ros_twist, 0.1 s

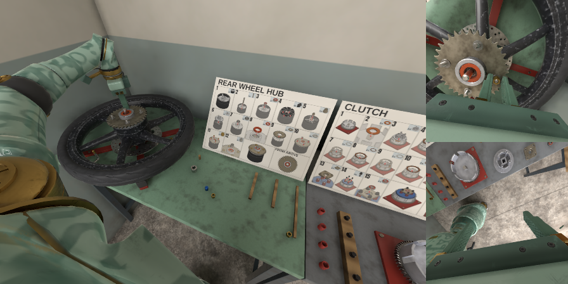R 313 -477 341, 1 1 -100, 1 -100 -1, 110. L 420 680 165, -1 1 -100, 47 88 1, 19. Base. Head 35 45. Camera 151 47 530, 58 41 -71, 57 -82 0

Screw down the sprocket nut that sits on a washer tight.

right_twist: {linear: {x: 0.000, y: 0.000, z: 0.000}, angular: {x: 0.00, y: 0.00, z: 0.00}}
right_gripper: {position: 0.110}
left_twist: {linear: {x: 0.005, y: 0.002, z: 0.000}, angular: {x: 0.04, y: -0.04, z: 2.22}}
left_gripper: {position: 0.019}
cmd_vel: {linear: {x: 0.000, y: 0.000}, angular: {z: 0.00}}
head: {pan: 0.00, tilt: 0.00}
